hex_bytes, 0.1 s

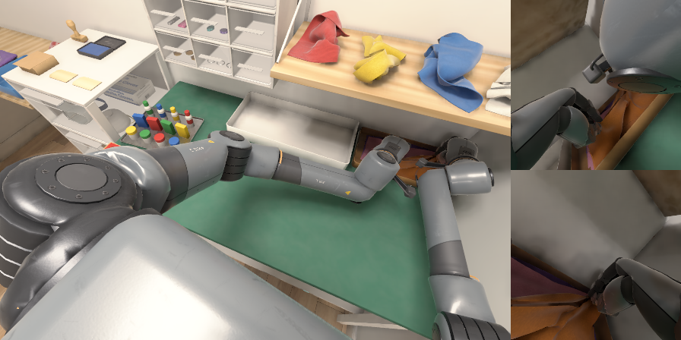R 584 548 423, 28 88 39, 51 -48 71, 0, tips 16 48 120, 24 53 124, 6 55 126, -13 48 121. L 417 543 407, 31 89 34, -59 46 -66, 0, tips 17 -47 119, 25 -59 124, 6 -57 123, -13 -54 121. Base. Camera 610, 0 83 56, 100 0 0

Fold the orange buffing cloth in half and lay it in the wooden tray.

804801808800800800FFF8008008008008008008008008008008008007F97FC812800800800FFF800800800800800800800800800800800800800800800
